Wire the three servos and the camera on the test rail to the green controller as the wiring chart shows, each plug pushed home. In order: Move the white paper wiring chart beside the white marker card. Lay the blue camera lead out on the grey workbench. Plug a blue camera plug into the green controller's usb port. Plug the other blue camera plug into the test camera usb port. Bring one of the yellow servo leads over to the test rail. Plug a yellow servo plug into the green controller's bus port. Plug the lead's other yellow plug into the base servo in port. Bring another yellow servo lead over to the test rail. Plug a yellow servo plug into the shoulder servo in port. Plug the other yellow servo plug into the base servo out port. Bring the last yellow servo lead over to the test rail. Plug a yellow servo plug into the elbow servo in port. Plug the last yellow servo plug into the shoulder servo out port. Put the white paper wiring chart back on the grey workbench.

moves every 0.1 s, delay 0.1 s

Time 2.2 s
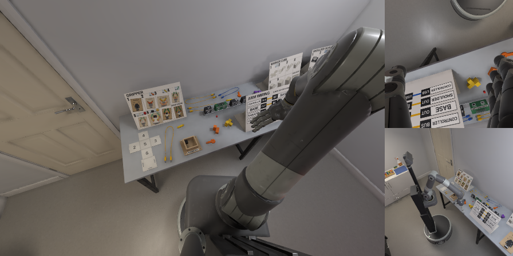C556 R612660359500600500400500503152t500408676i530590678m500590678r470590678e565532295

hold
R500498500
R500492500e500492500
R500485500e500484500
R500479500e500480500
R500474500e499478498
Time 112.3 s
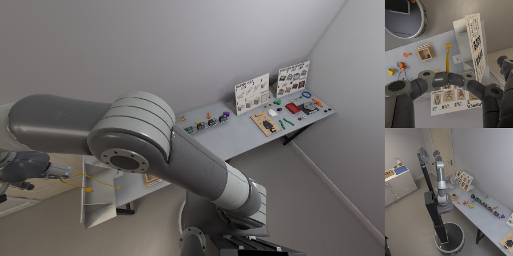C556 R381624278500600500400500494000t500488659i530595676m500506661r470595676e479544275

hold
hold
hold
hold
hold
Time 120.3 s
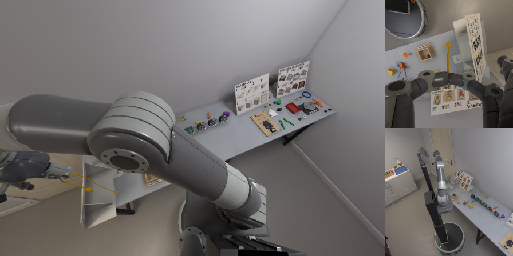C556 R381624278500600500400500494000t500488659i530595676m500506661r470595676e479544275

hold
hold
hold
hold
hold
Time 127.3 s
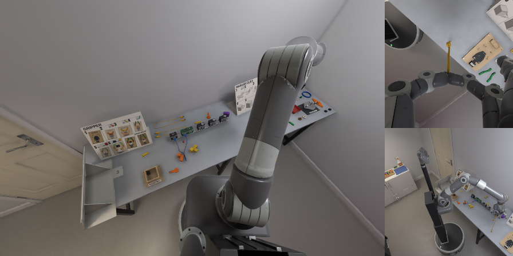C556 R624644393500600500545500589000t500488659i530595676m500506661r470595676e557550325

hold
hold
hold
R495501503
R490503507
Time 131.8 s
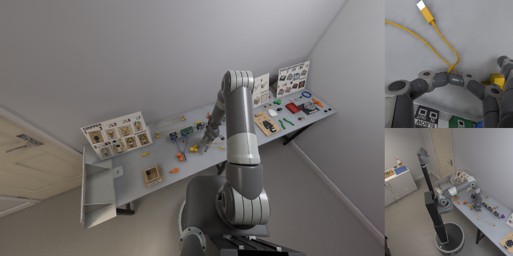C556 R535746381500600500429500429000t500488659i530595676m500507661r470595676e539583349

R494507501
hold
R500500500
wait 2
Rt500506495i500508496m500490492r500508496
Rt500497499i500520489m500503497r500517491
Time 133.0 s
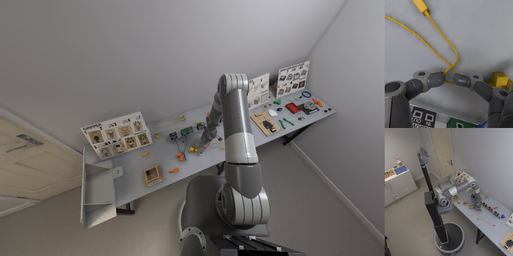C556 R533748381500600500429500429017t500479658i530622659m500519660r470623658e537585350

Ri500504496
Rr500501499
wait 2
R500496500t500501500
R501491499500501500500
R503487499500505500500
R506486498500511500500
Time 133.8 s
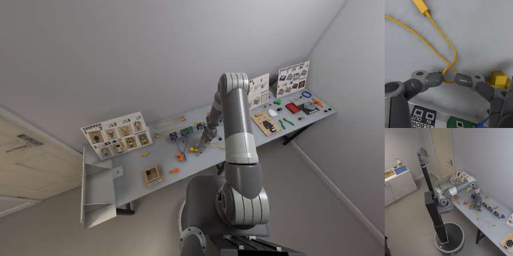C556 R533745381500600500428500430018t500478658i530621660m500520660r470625657e538582349

R510486496500518500500
R515487495500525500500
R519491493500532500500
R521496492500537500500
R523499492499539500500e503497499
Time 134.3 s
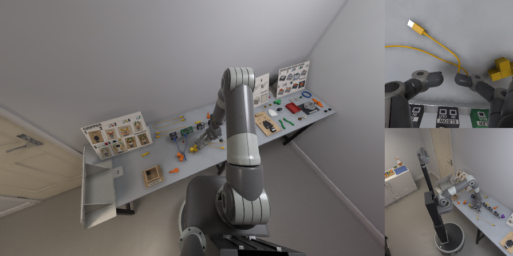C556 R542739378500600501403501477018t500478658i530621660m500520660r470625657e540576346

R523499492499540500500
R522499492500539500500
R523499491500539500500
R523499491500539500500
R522499492500539500500
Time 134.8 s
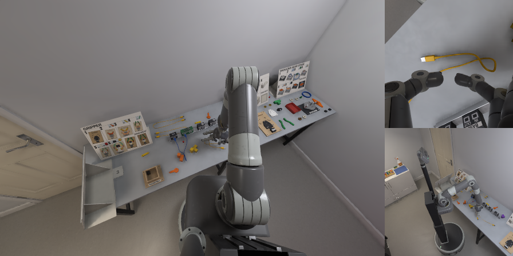C556 R555739373500600500414500552018t500479658i530621660m500520660r470625657e544575346

R522499492500539500500
R522499491500539500500
R523499491500539500500e503500500
R523499491500539500500
R522499492500538499500
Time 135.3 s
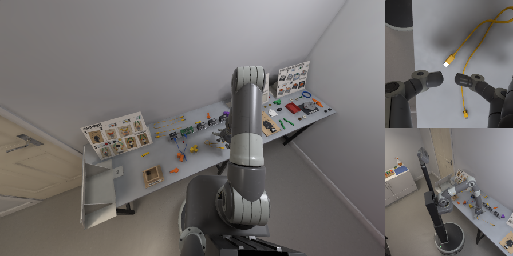C556 R567738369500600500474500597018t500479658i530621660m500520660r470625657e547575345

R521500492500536500500
R517500494500529500500
R514500495500523500500
R508499497500515500500
R505499497500509500500
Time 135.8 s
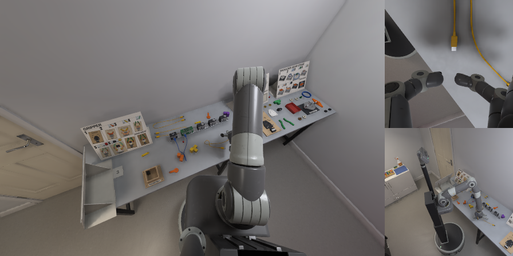C556 R576738366500600500524500597018t500479658i530621660m500520660r470625657e549576346

hold
hold
hold
R496503501500499499500
R492507503500498499500
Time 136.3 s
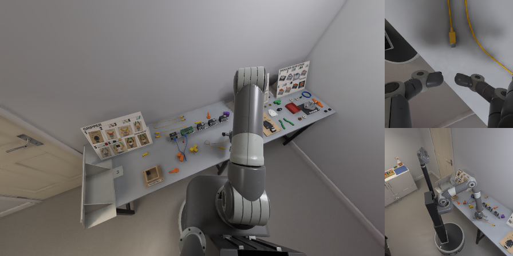C556 R576738366500600500529500596018t500479658i530621660m500520660r470625657e549576346

R485512506500496500500
R479516508500495500500
R475519509500494500500
R473521509500493500500
R476521508501494500500
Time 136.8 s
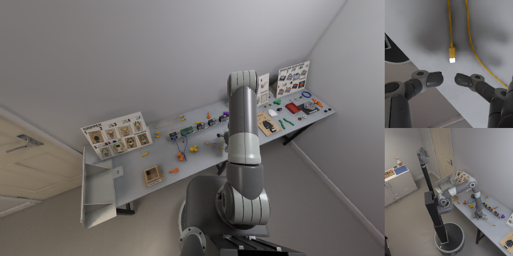C556 R566746369500600499520501598018t500479658i530621660m500520660r470625657e542584350

R481521506501495500500
R489519504
R495518502500499500500
R498517501
R499515500
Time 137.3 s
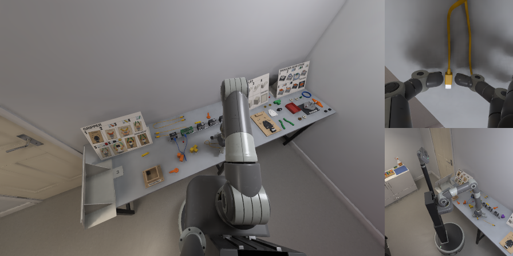C556 R558757372501600499514501599018t500479658i530621660m500520660r470625657e541594353

R500511500
R500506500
Ri500502498
R501502500i500503497
hold
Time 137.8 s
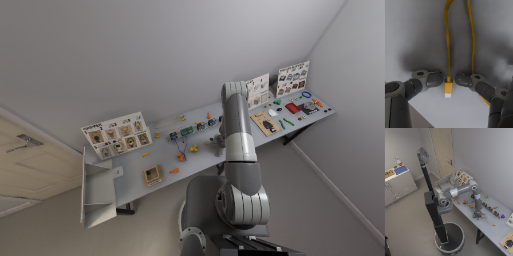C556 R558761372500600500514500599018t500479658i530621660m500520660r470625657e543596353

Rt500499501m500500501
Ri500504496
R500501500i500505495
R500500500m500500501
Ri500506494
hold
Ri500505495
hold
Rt500504500i500503497m500496500
Rt500505500m500495500
Rm500495500
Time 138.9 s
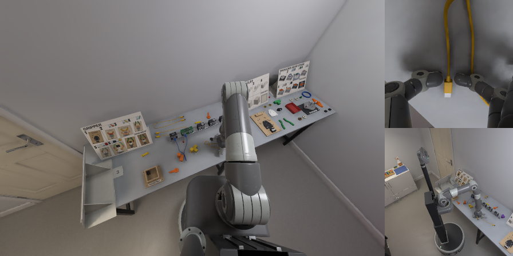C556 R558761372500600500514500599015t500480658i530622660m500518660r470625657e542596353

Rt500504500m500495500
Rt500503500m500495500
Rt500503500m500495500
Rt500504500m500495500
Rt500504500m500495500
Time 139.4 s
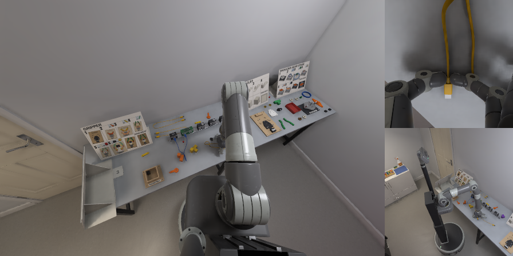C556 R558761372500600500514500599003t500485658i530621660m500511660r470625657e543596353

Rt500500499i500503497m500498499
Rt500503498i500501499m500494497r500496503
Ri500499500r500493506
Ri500499501r500493506
Ri500499501r500494505
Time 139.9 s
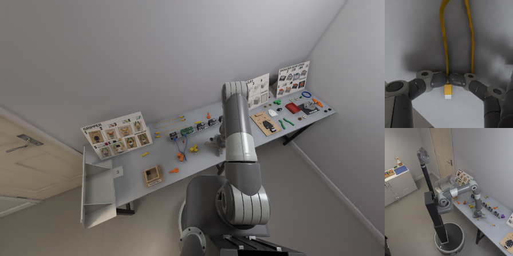C556 R558761372501600500514500599000t500485658i530619662m500509660r470619661e543596353

Ri500499501r500494505
Rr500494504
Ri500506495r500507494
R500501499r500507494
Ri500506494
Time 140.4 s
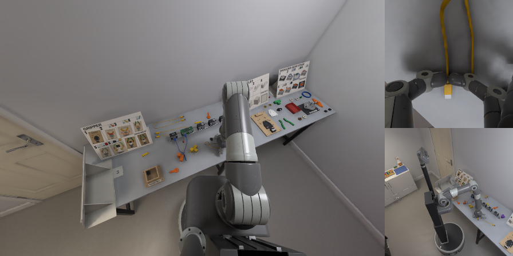C556 R558761372501600500514500599000t500486658i530622660m500509660r470622659e543596353

Ri500505496r500506495
Ri500503497r500503497
Ri500502498
Ri500498502
hold
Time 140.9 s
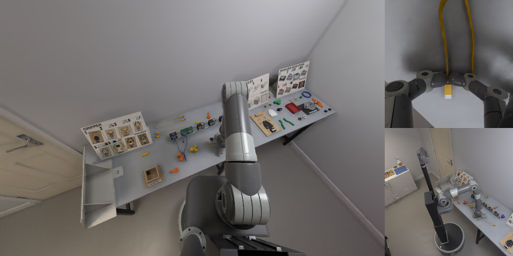C556 R558761372500600500514500599000t500486658i530625657m500509660r470626655e543596353

hold
hold
R500499500
R500497500500499500500
R499492501500496500500
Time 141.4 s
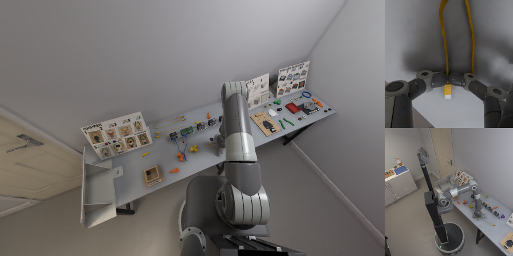C556 R558761372500600500514500599000t500486658i530623659m500509660r470627655e542595353

R498486502500492500500e493487497
R496478503500485500500e491481495
R494473503500479500500e490477493
R492468505500472500500e489472490
R489466507499466500500e487470488
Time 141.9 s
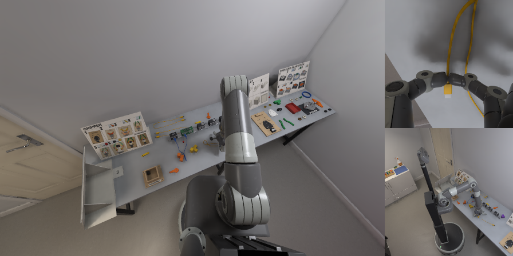C556 R556748373500600501480499598000t500486658i530623659m500509660r470627655e539584350

R484468509499462500500e485474489
R479472511499460500500e485477489
R475478513499459500500e484484491
R472483514499459499500e484489493
R468487516500459500500e484493495
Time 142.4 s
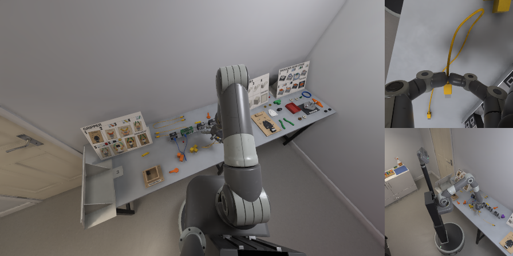C556 R544733380501600500417500556000t500486658i530623659m500509660r470627655e531573344

R465491516500460500500e485497497
R464495514499463500500e485501498
R463499513499466500500
R462505510500470500500
R460510507501474500500
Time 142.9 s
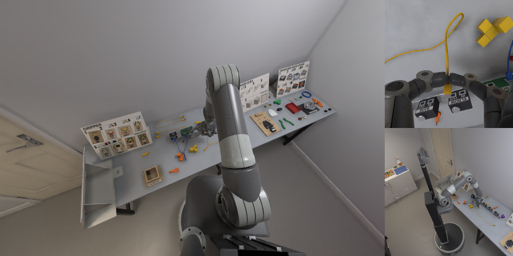C556 R524732387501600500401501489000t500486658i530623659m500509660r470627655e523574343

R463516503501479501500
R465521501501484502500
R471525499502489502500
R476526499503493503500
R484524499503495504500
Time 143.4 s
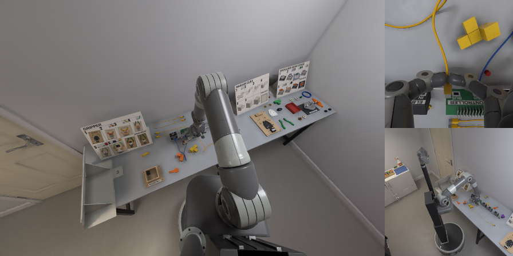C556 R506744387498600502408499461000t500486658i530623659m500509660r470627655e516584347

R490521501502498504500
R495518501502499503500
R496513501
R497507502
R499504502
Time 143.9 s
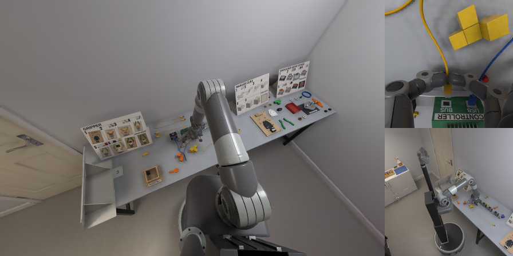C556 R502752388494600504409496459000t500486658i530623659m500509660r470627655e518592350

hold
hold
R500500500
hold
R500500501499500501500
R500496505496500503500
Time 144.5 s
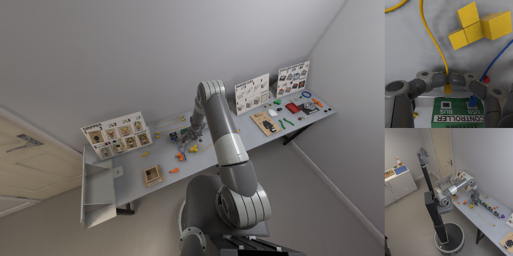C556 R502753389493600504409495459000t500486658i530623659m500509660r470627655e519592350

R499493509493500505500
R498494510495500504500
R498498508498500502500
R497501505
R497502504
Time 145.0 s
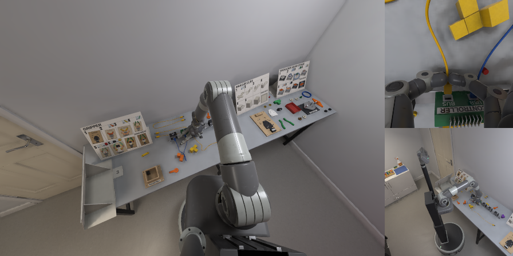C556 R501751392488599497409488459000t500486658i530623659m500509660r470627655e525595352

R498503503
R499503503
R498503503
R498503503
R499501502
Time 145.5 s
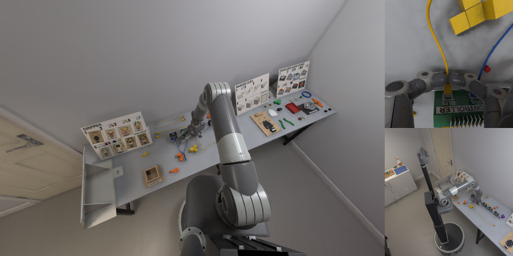C556 R500752394488599497409488459000t500486658i530623659m500509660r470627655e524597352

R499499503
R498498503500499500500
R497498503
R497499503500499500500
hold
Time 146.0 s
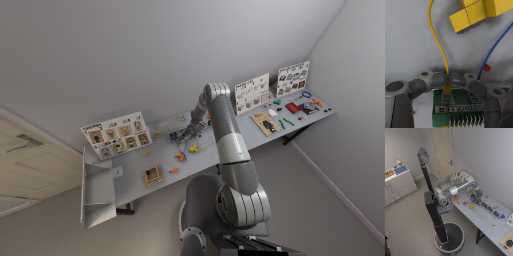C556 R499752395488599497410488458000t500486658i530623659m500509660r470627655e524597352

hold
R498499503500499500500
R496499505500498501500
R495500507
R495499509i500502498r500499501e493504500
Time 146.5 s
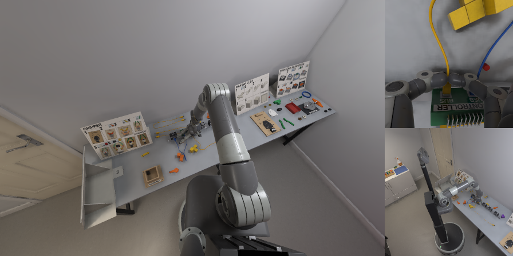C556 R498752396488599496411487457000t500486658i530623659m500509660r470627655e524598353

R494499510e491503499
R493499511e495504500
Rr500499501e496503500
Rt500502499r500498502
R497499505
